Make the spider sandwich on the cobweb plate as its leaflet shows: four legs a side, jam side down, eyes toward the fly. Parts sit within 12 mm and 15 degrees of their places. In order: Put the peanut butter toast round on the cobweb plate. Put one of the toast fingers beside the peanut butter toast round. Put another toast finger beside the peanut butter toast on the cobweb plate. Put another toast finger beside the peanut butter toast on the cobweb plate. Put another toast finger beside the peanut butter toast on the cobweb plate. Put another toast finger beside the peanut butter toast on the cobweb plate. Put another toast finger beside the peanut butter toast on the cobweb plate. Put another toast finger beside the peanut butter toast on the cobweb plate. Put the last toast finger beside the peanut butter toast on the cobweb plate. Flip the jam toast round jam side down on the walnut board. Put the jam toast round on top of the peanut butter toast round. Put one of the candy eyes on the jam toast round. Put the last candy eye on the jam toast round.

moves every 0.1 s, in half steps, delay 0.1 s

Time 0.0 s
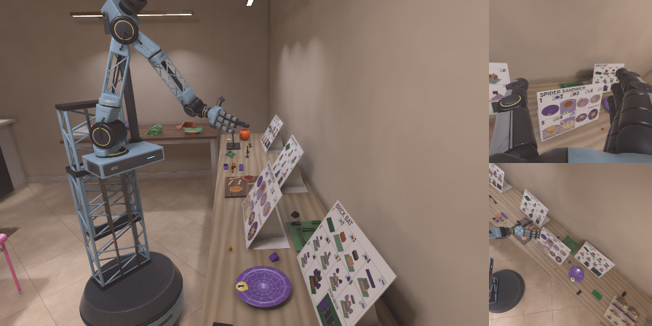C520 R491578608587529460465479409152t500408676i530590678m500590678r470590678e366467609

hold
Ri500503499r500503499
Ri500513494r500513494
Ri500520490r500520490
Ri500527483r500527483
Ri500521485r500521485
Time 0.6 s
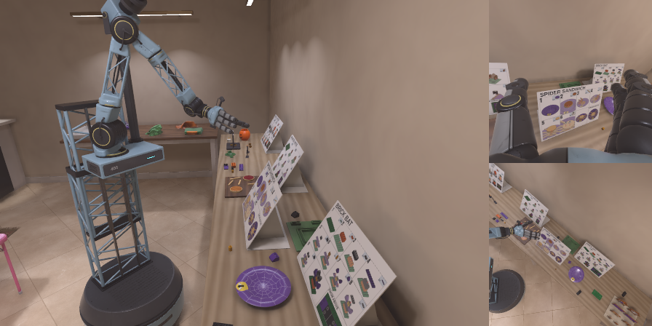C520 R491578608587529460465479409152t500407676i530611668m500590678r470611668e366467609

Ri500513490r500513490
Ri500507494r500507494
hold
hold
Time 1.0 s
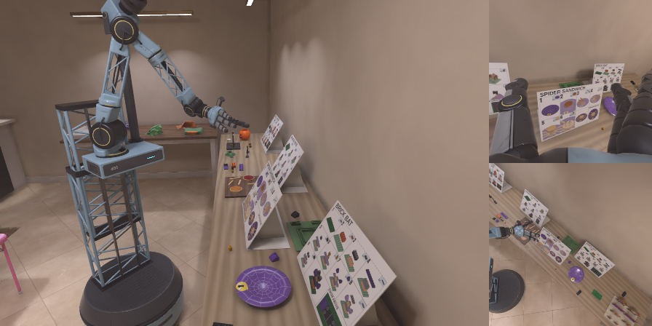C520 R491578608587529460465479409152t500407676i530624658m500590678r470624658e366467609

R500496500
R500484500e500484500
R500468500e500468500
R499452499e497454500
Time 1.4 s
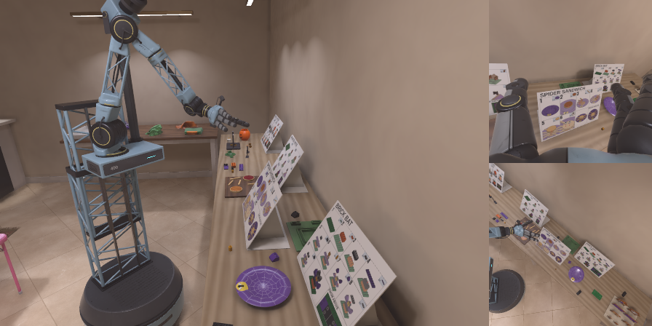C520 R492575608587529460465479409152t500407676i530625657m500590678r470625657e365464609

R499444499e490452502
R500446500e493452501
R500450500e497454500
R500456500e501456499
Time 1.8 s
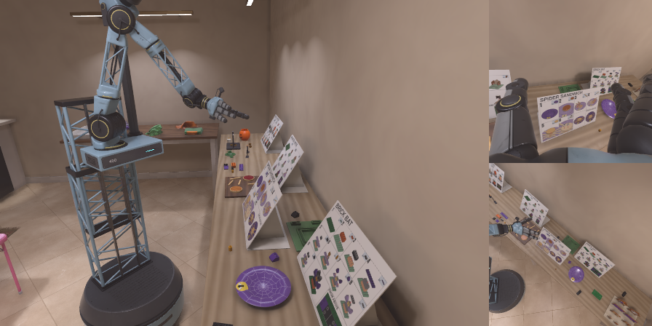C520 R491565608587529460465479409152t500407676i530625657m500590678r470625657e364456609

R500458500e503456500
R499458499e503456500
R500456500e500456500
R500456500e500456500
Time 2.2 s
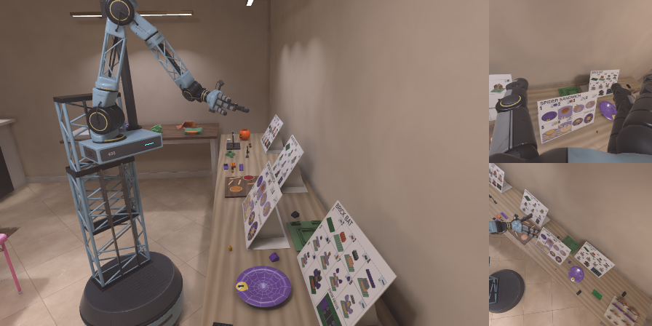C520 R491557608587529460465479409152t500407676i530625657m500590678r470625657e364448609

R500460500e506458500
R500470500e513460498
R500486500e510478498
Re506492500
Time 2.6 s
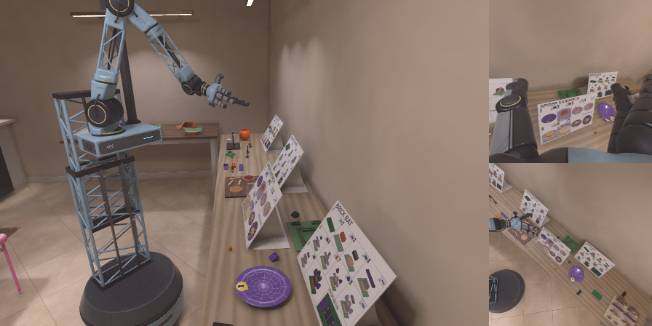C520 R492549608587529460465479409152t500407676i530625657m500590678r470625657e366438609

R499500499
hold
hold
hold
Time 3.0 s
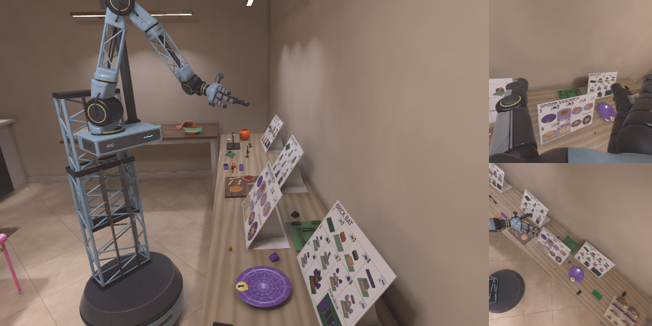C520 R491550608587529460465479409152t500407676i530625657m500590678r470625657e366438609

B502500501
B511500504
B524500508
B538500513
B550501517
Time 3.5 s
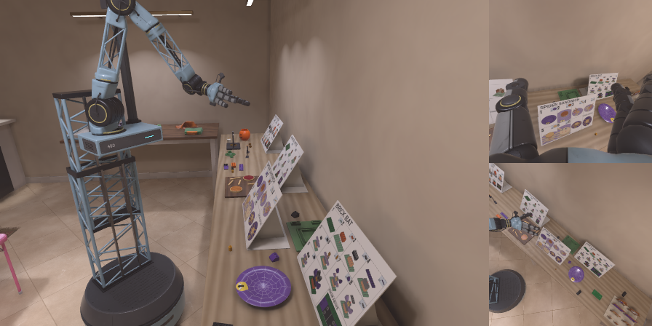C520 R494549608588528461466479408152t500407676i530625657m500590678r470625657e369438607

B559501521
R501500501 B565501522
B568501522
B568501523
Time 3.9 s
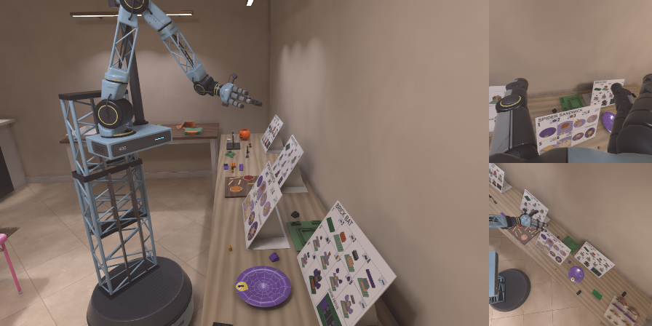C520 R515549602590529466471479406152t500407676i530625657m500590678r470625657e393438592

B565501522
B558501520
B548501517
R497498500 B535501512
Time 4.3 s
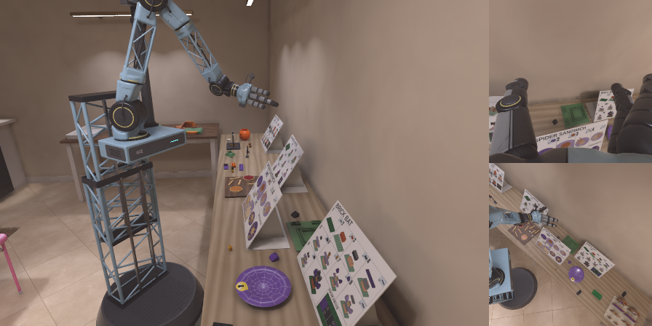C520 R534550599591529471476479405152t500407676i530625657m500590678r470625657e408438584

B521500506
hold
hold
hold
